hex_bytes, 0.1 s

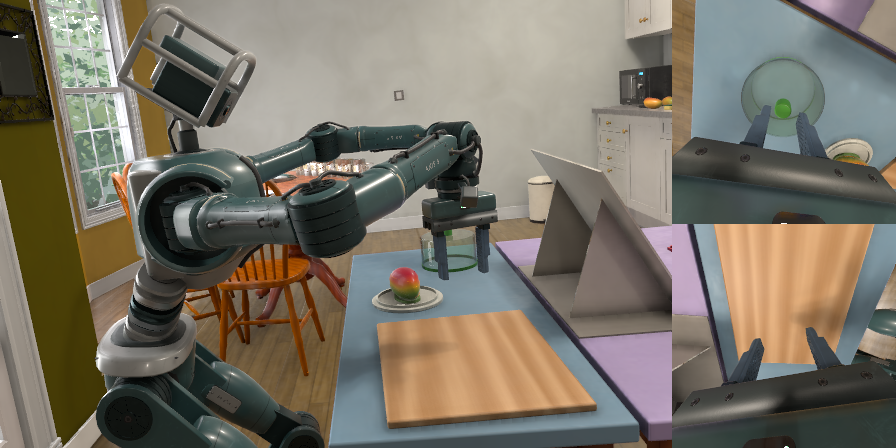R 178 288 970, 0 100 0, -97 0 -24, 60. L 248 312 1523, 0 100 0, 10 0 -100, 36. Base. Camera 1199, -2 19 98, 99 11 0

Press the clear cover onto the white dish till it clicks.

80080080080080080074D7F37FD88C800800800AB2800800800
